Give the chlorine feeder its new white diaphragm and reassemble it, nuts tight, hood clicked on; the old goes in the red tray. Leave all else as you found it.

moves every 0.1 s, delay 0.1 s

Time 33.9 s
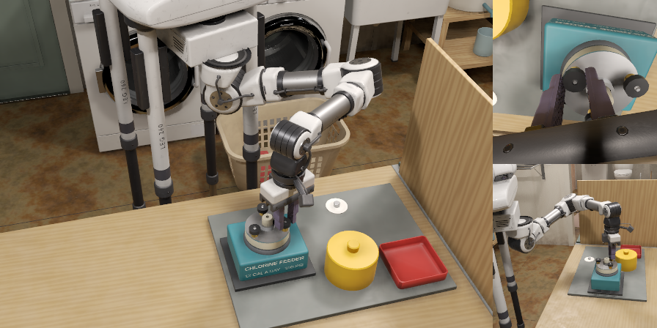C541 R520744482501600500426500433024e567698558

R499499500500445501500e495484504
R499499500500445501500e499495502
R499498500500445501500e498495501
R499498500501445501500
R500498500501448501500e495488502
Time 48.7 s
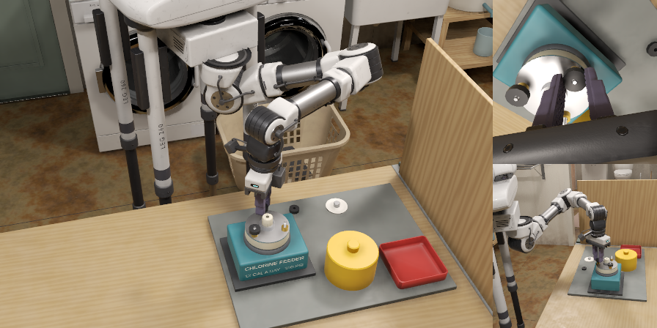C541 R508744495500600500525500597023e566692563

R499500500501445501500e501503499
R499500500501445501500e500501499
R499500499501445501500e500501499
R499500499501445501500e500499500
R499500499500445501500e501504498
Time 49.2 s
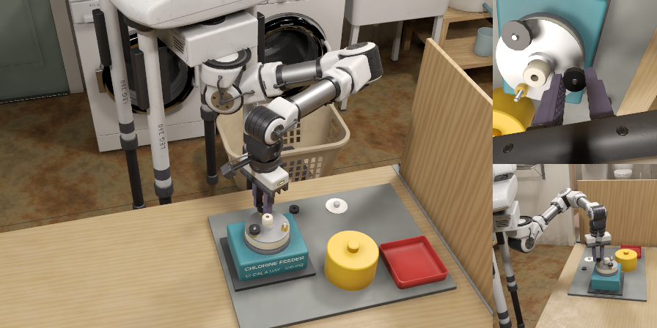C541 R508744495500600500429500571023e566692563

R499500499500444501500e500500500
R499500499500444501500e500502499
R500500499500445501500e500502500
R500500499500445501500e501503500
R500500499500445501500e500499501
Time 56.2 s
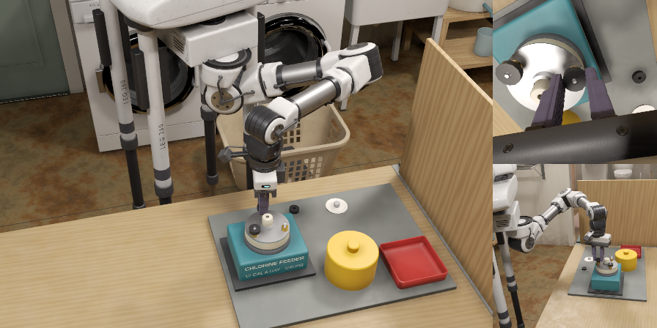C541 R508744495500600500483500599024e566692563

R499500499501445501500e501504498
R499500499501445501500e500500500
R499500499500445501500e501503499
R499500499500445501500e501503499
R499500499500445501500e501503499
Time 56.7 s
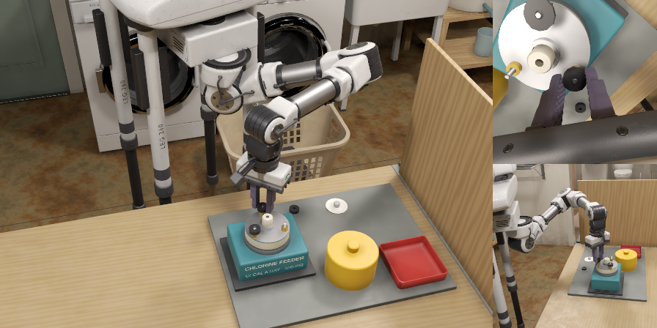C541 R508744495501600500407501536024e566692563

R500500499500444501500e499499500
R500500499501444501500e500501499
R500500499500445501500e501505498
R500500499500445501500e501502500
R500500499500445501500e500501500
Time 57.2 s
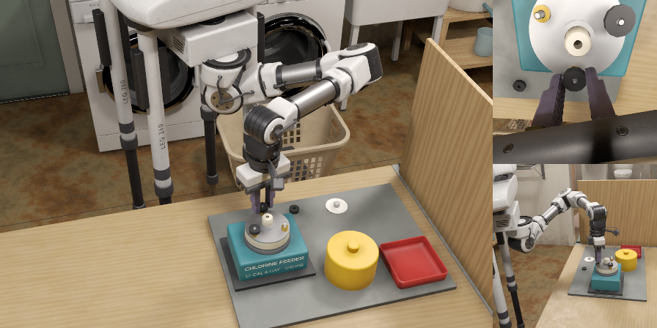C541 R508744495501600500421501438024e566692563

R500500499500445501500e500500501
R500500499500444501500e501504500
R500500499500444500500e500498502
R500500499500445500500
R500500500500449500510
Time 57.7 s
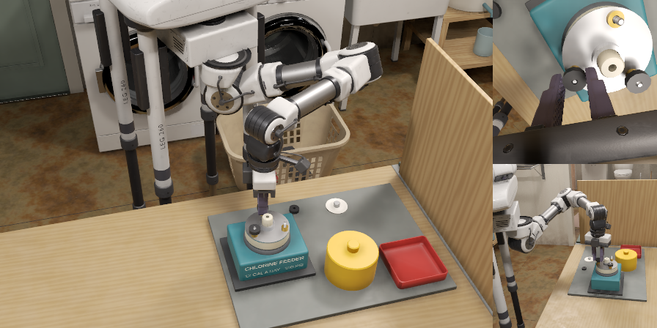C541 R508744495500600500514500401024e566691563

R501500500500468500505
R501500500500488500500
hold
R500500500
hold
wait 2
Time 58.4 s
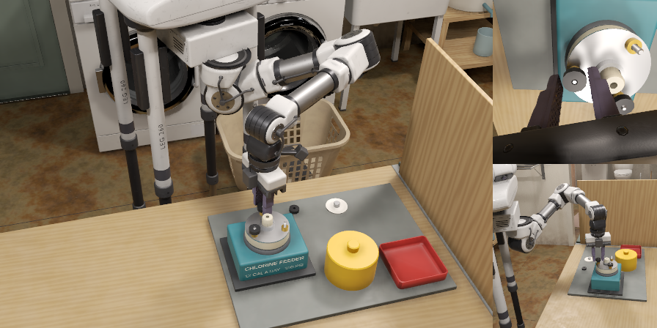C541 R508744494500600500551500414029e564685566

R500500500500523500500e505514494
R500500500500546500500
R500501499500555500500
R500500500499555500500
R500500500499555500500e506526491
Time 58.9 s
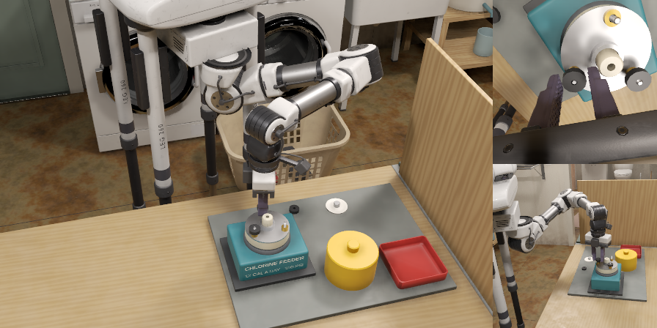C541 R508744494500600500488500401029e566692563

R500500500499555499500
R500501500500555499500
R500500500500555500500e501507497
R500500500500553500500e500500500
R500500500499547500480e499493503
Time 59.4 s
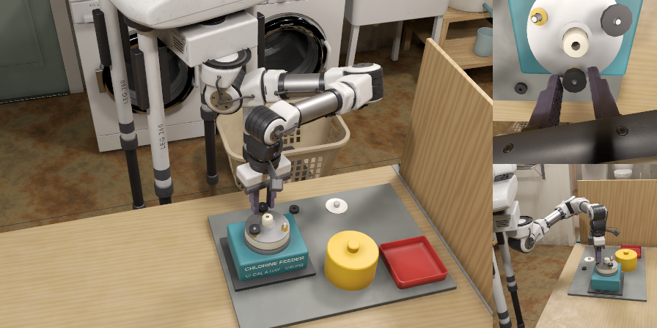C541 R508744494500600500409500459029e568703559

R499500500500531500500
R500500500500515500500
hold
R500500500500501500500
hold
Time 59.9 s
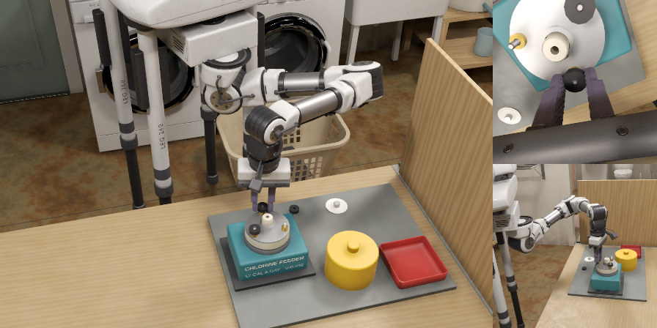C541 R508744494500600500400500498023e568702559

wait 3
R500500500500477500500
R500500500500454500500
R500499500500445500500
R500499500500445500500
R500499500501445500500e497489503
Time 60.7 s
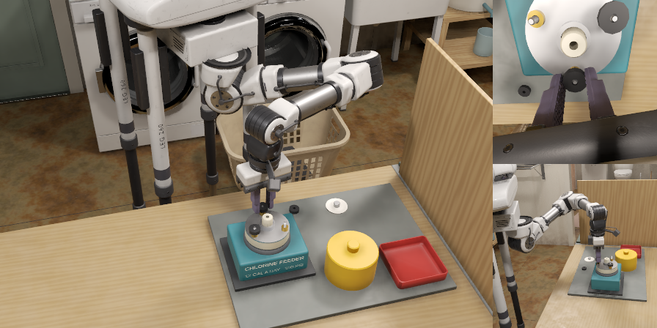C541 R508744494500600500416500446023e567695562

R500499500501445500500e499498500
R500498500501445500500e500501499
R500498500500445500500
R499498500500444500500e497492502
R500498500501448500500e499497500
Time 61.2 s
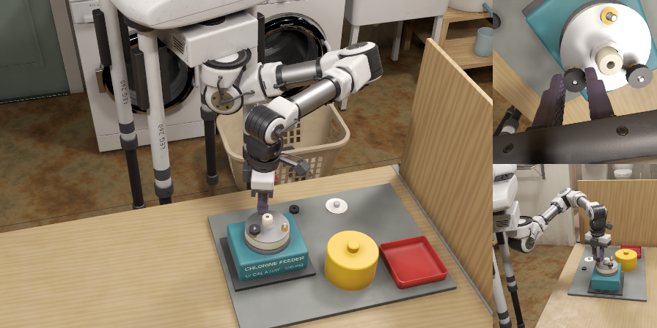C541 R508744494500600500503500400023e566690564

R500500499501468501500
R500500500
R500500500500498500500
hold
hold
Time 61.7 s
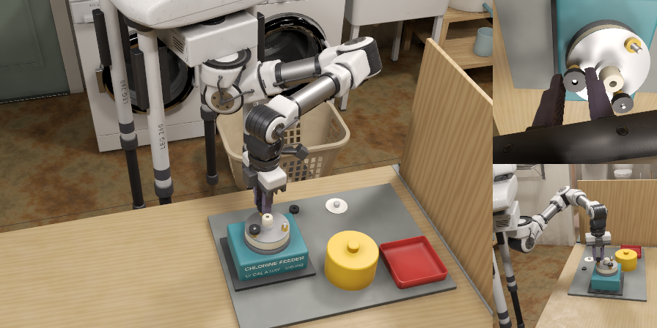C541 R508743494500600500551500414023e565689564

R500494500499502500500
R500487500499506500500
R501484498500520500500
R504486495500536500500e503514490
R512490485500544500500e504521485
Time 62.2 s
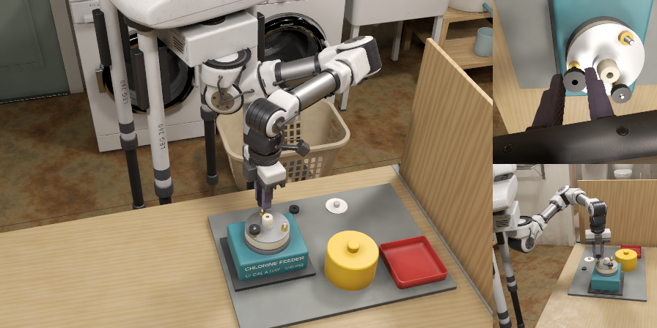C541 R508739494500600500538500408023e565689564

R521494475500545499500e503522482
R527498467500545499500e500520480
R531503462499545499500e497508484
R533509460499545500500e496506484
R533513460499545500500e496510482
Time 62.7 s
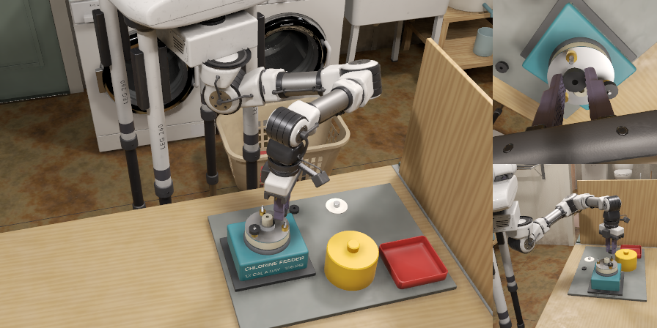C541 R519736480500600501457500410023e566698555

R531521462499545499500e495508483
R529528465499545499500e495510484
R525534470498545499500e498520486
R520541475498545500500
R515547481499545500500
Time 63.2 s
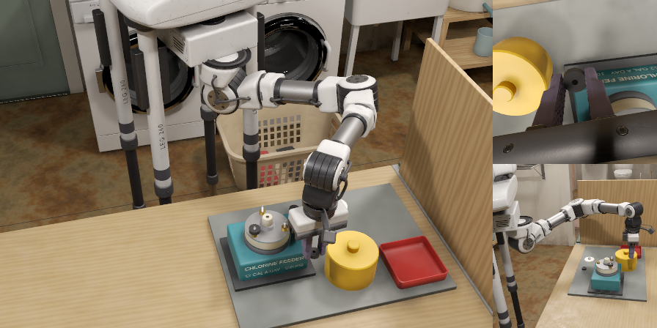C541 R536748461500600500404500472023e564705545

R510548487499545500500
R505542493499545499500
R502533497499543499500
R500522499499528500500
R500514500500512500500
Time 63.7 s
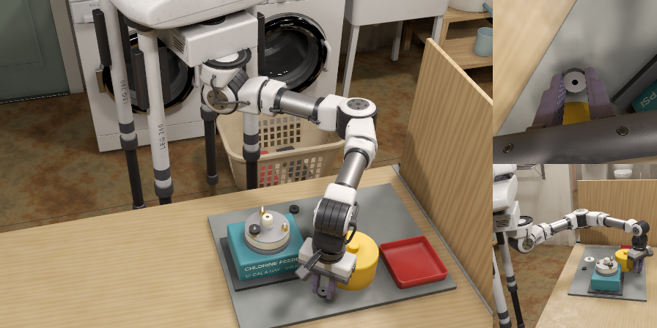C541 R541771455500600500415500553023e564718542

R500506500
R500503500
hold
hold
R500501500
R500500500500500500511
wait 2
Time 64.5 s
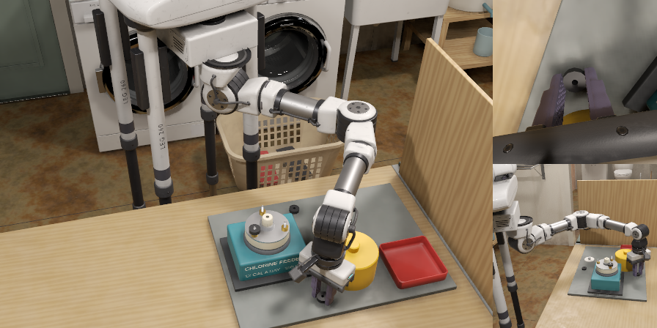C541 R541774455501600500421500562023e564720542

hold
hold
hold
R500489500500513500496
R499478500500527500500
R497465502500537500500
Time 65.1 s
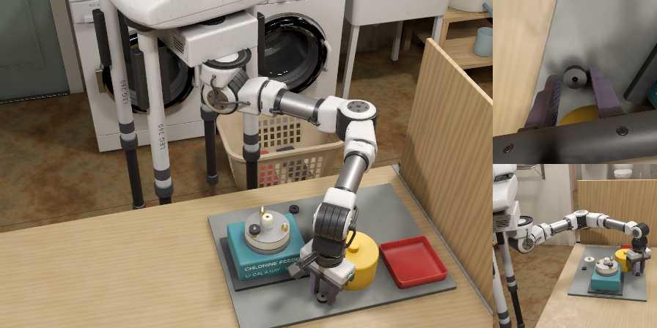C541 R541771455500600500430501572034e564719542

R494458504500543500500
R489454507500546501500e498484500
R484456510500546500500e497476502
R477460514500546500500e497471505
R472464518500546500500e497474505
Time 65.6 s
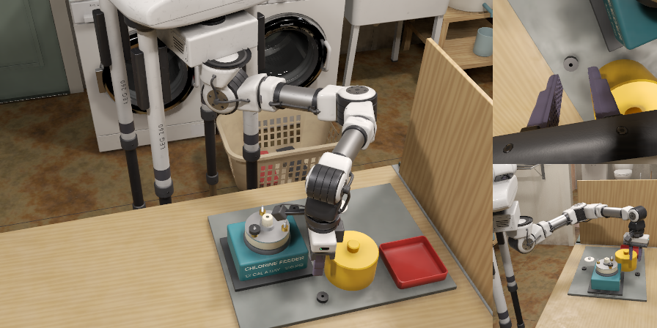C541 R535748459500600499505501600030e563709543

R466472521500546500500e497475507
R463480523500546500500e497482505
R460487525500546500500
R459493525500546501500
R463500523501546500500e498497498
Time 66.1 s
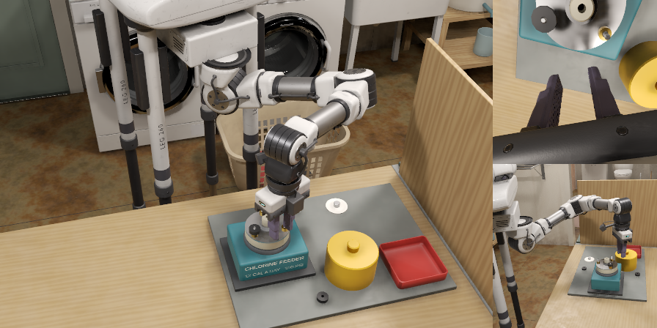C541 R515736471500600499580500561030e562698546

R470504519501545500500e498496498
R481507512500545500500e500506496
R491509505500543501500e502515495
R497507502500527501500
R499502501500509500500
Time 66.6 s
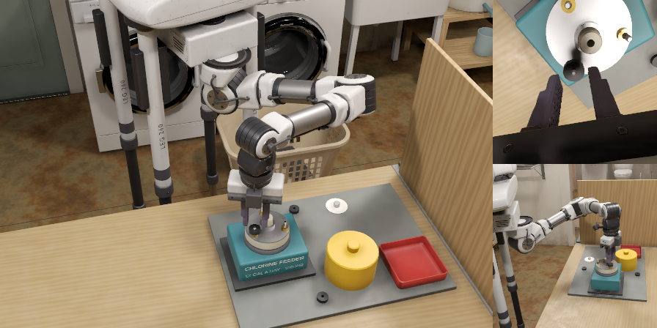C541 R503740478500600500598500482030e562702544

R500500500
hold
hold
hold
R500505500500510500500
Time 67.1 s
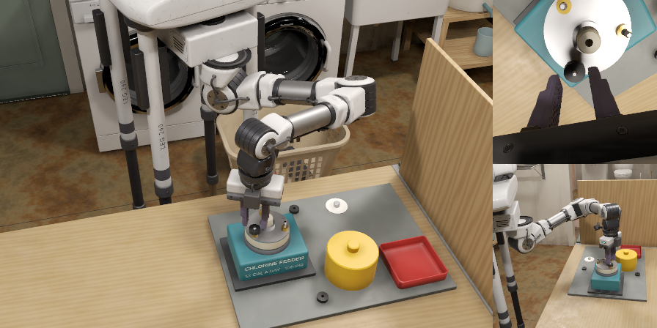C541 R503740478500600500598500481030e562702544

R500510500500521500500
R500512500500524500500
R499510500500522500480
R500506500500514500500
R500502500
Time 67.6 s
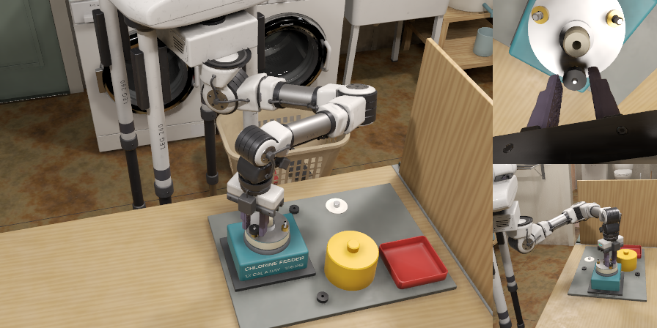C541 R503744478500600500586500449030e562707542

R500500500500501500500
hold
hold
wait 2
R500500500500477500500
R500500500500454500500
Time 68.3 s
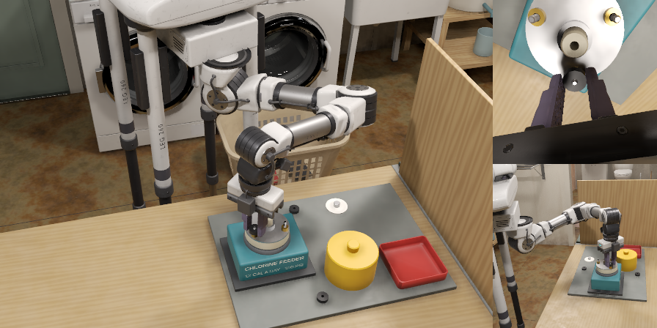C541 R503744478500600500587500450025e563708542

R500500500500445500500
R500500500501445500500
R500500500501445500500
R500500500501444500500
R500500500501444500500
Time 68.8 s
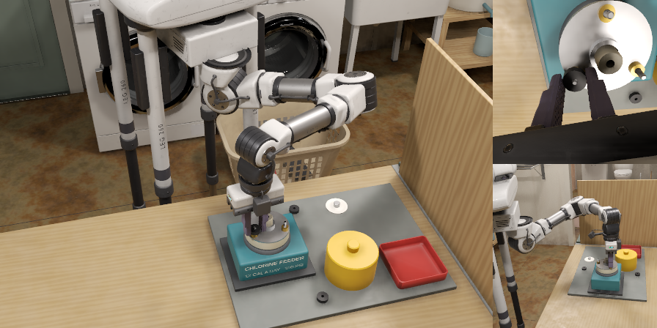C541 R503744478500600500588500548025e562700545

R500499500501445500500e495478506
R500500500501445500500e497487504
R500500500501445500500e499496501
R500500500501445500500e499496501
R500499500501445500500e500500499
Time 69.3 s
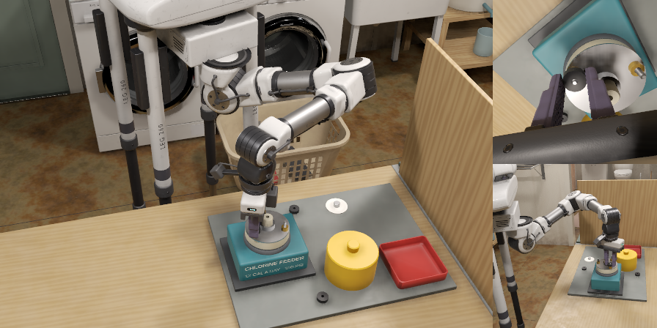C541 R503744478500600499503501600025e561693547

R500499500501445500500e500501499
R500499499501444500500e500503498
R500499499501444501500
R500500499501445501500e500501499
R500500499501445501500e500500499
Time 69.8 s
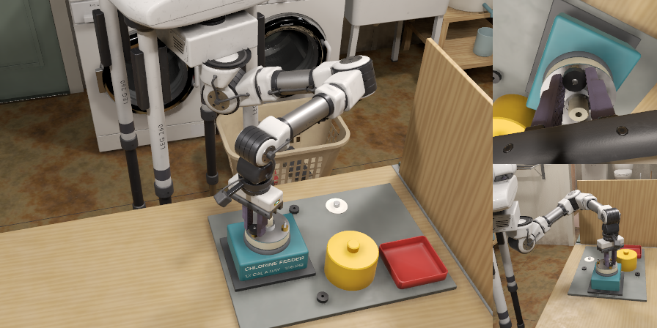C541 R503744478501600500410501544025e560692548

R500499499501444501500e501504498
R500499499500444501500e500501500
R500499499500445500500e500501500
R500499499500445500500e500500500
R500500499500445500500e501502500
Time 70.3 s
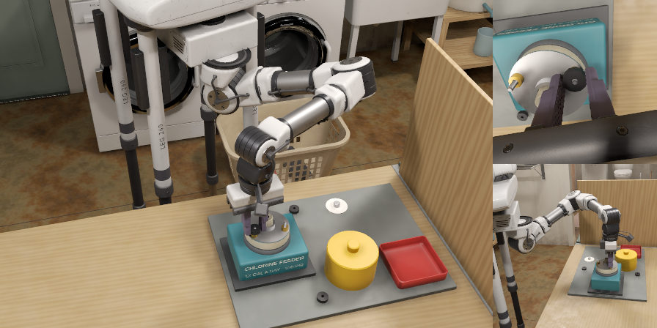C541 R503744478500600500411500454025e560692547

R500500499500445500500e500500500
R500499499500444500500e499496501
R500499499500444500500e500500500
R500499499500445500500
R500499500501445501500
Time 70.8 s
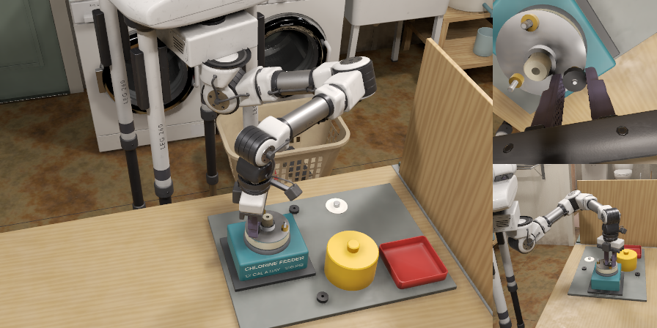C541 R503744478501600500494500400025e560692547

R500500500501448501510e497489503
R501500500501467500505
hold
hold
hold
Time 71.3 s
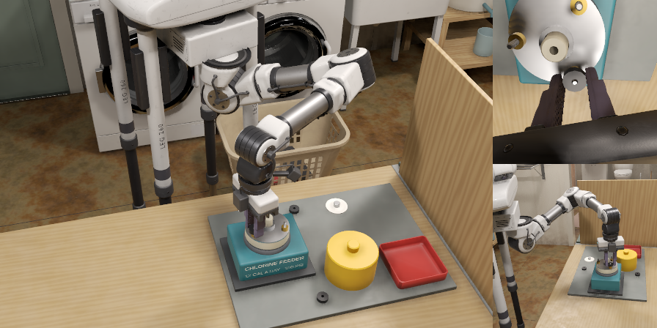C541 R503744478500600499552499414029e559687549

R500500500
R499500500500500500500
hold
hold
hold
R500500500500523500500e504512497
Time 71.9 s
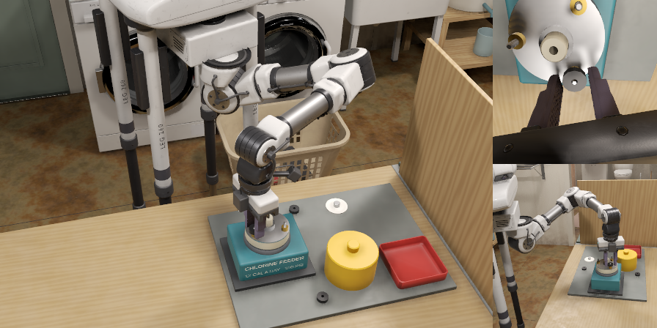C541 R503744478500600500552500414030e559687549

R500500500500546500500
R500500500500555500500
R500500500499555500500
R500500500499555500500e504520494
R500500500500555500500
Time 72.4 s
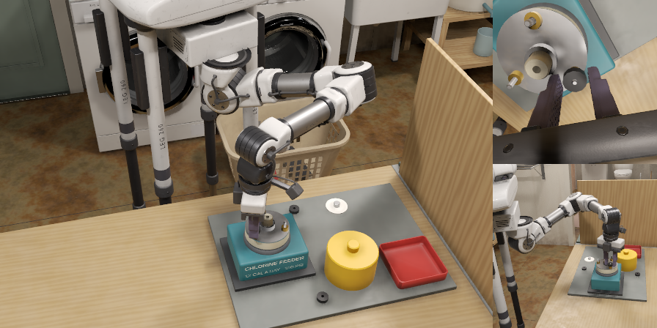C541 R503744478500600500480500402030e561695546

R500500499500555500500
R500500500499555500500e501509497
R500500500499555500500e501503500
R500500500500556500500
R500500500500556500500e499497500
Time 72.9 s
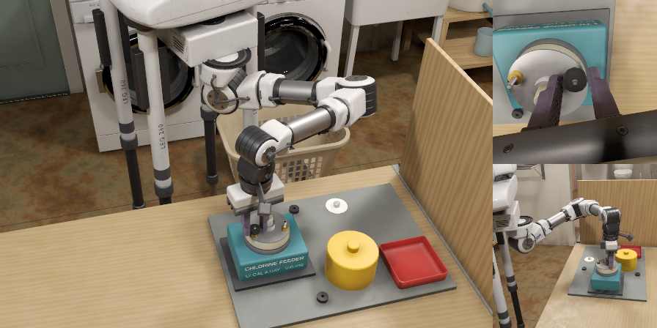C541 R503744478500600500405500468030e562702544

R500500500499555500500
R500500501499555500500e500497502
R500501500500555500500e500497501
R500500500500555500500
R500500500499555500500e499498500
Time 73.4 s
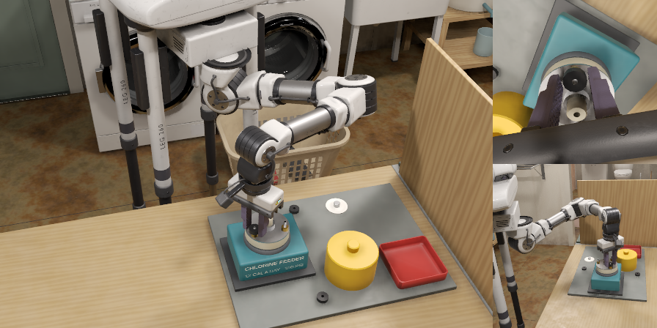C541 R503744478500600500424500565030e562702544

R500500500499555500500
R500499500500555500500e500502499
R500500500500556500500e499497500
R500500500500556500500
R500500500499555500500e500500500
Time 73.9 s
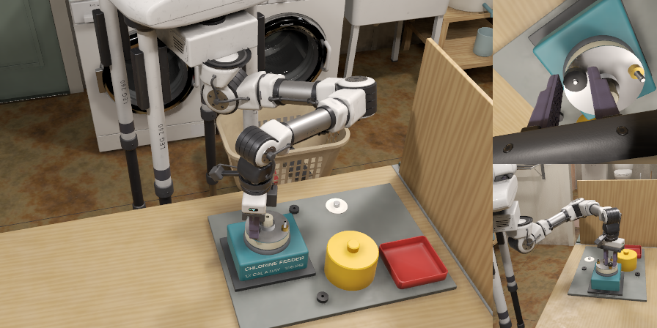C541 R503744478500600500518500598030e562702544

R500501500499555500500e500498501
R500500500500555499500
R500500500500555500500e500500500
R500500500500555500500e500498501
R500499500499555500500
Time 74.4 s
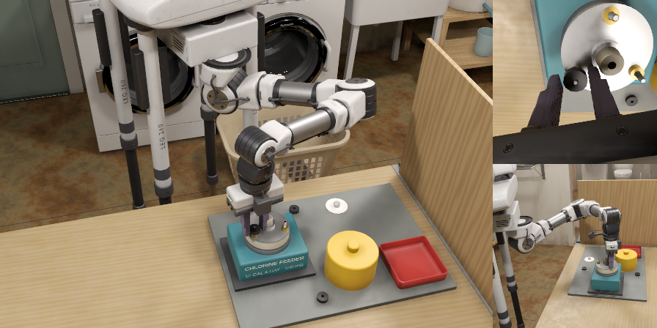C541 R503744478500600500594500535030e562703544

R500500500499553500500
R500501500500547500480
R500500500500531499500
R500500500500515500500
R500500500500505500500
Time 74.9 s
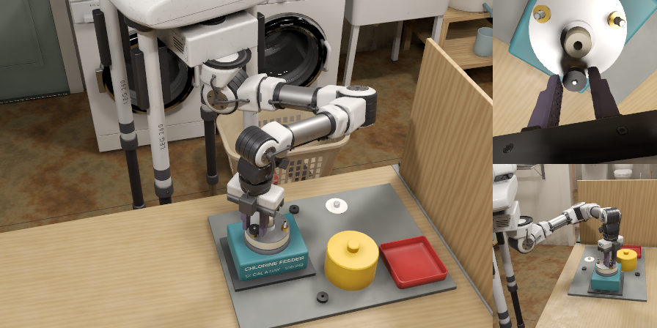C541 R503744478500600500587500451030e563708542

hold
hold
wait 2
R500500500500477500500
R500500500500454500500
R500500500501445500500
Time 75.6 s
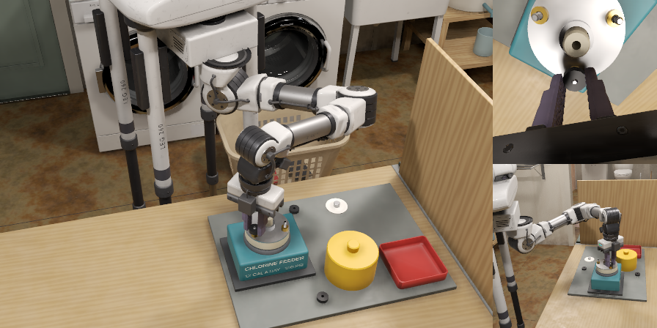C541 R503744478500600500591500459023e563707542

R500500500501445500500
R500500500501445500500
R500500500501445500500e497480506
R500500500501445500500
R500500500501445500500
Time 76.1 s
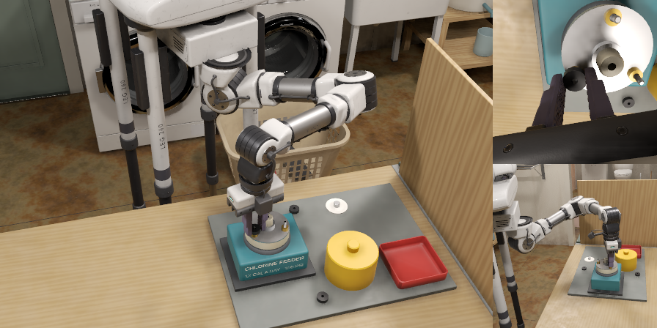C541 R503744478500600500576500565023e561696546

R500500500501445500500
R500500500501444500500e498494501
R500500500501444500500e499500499
R500500500501445500500e500504497
R500500500501445500500
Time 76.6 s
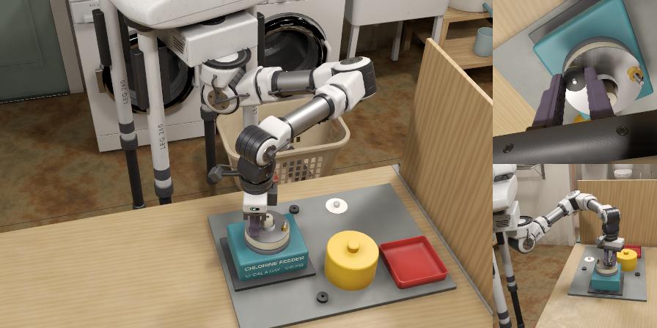C541 R503744478500600499492501600023e560692548

R500500499501445500500e500501499
R500500499501445501500e500501499
R500500499500445501500e501505498
R500500499500444500500e500500500
R500500499500444500500e500500500
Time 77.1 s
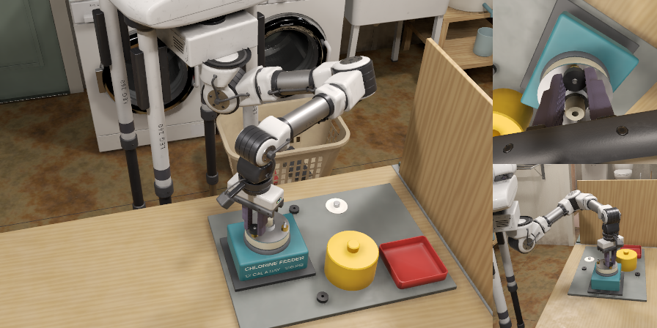C541 R503744478500600500411500545023e560692547

R500500499500445500500e500499500
R500500499500445500500e501503499
R500500499500444500500e500501500
R500500499500444501500e499496502
R500500499500445501500e500500500
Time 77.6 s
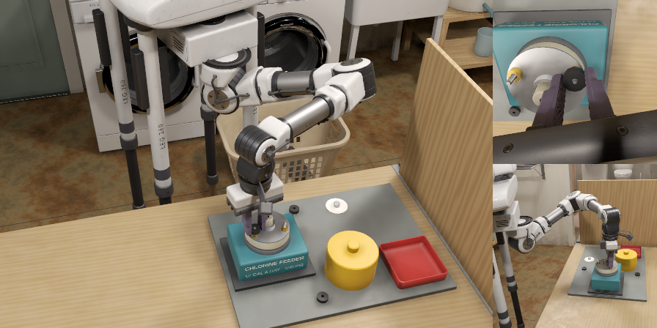C541 R503744478501600500416500445023e560693547

R500500499501445500500e500499500
R500500499501445500500e501503499
R500500499500445500500
R500500500501445500500e496486504
R500500500501448500510
